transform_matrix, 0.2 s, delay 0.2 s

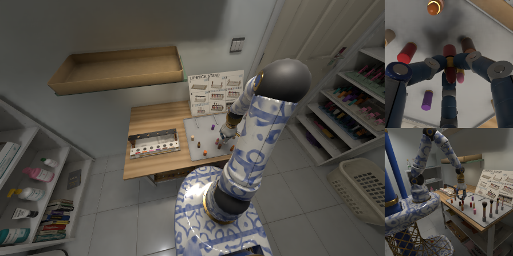R 380 -146 91, 1 -1 -100, 0 100 -1, 10, tips 0 -11 146, 13 7 146, -11 7 146. Base. Head -11 54. Camera 12 136 771, 58 -12 -80, -20 -98 0
matrix: -1.000 -0.002 0.013 0.380 -0.002 1.000 -0.008 -0.146 -0.013 -0.008 -1.000 0.091; gripper: 0.010; thumb: 0.000 -0.011 0.146; index: 0.013 0.007 0.146; middle: -0.011 0.007 0.146
base: 0.000 0.000 0.000
head: -0.199 0.934

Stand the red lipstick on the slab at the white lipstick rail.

matrix: -1.000 -0.002 0.010 0.389 -0.002 1.000 -0.006 -0.067 -0.010 -0.006 -1.000 0.136; gripper: 0.000; thumb: 0.000 -0.002 0.142; index: 0.001 0.001 0.140; middle: 0.000 0.000 0.139
head: -0.197 0.934
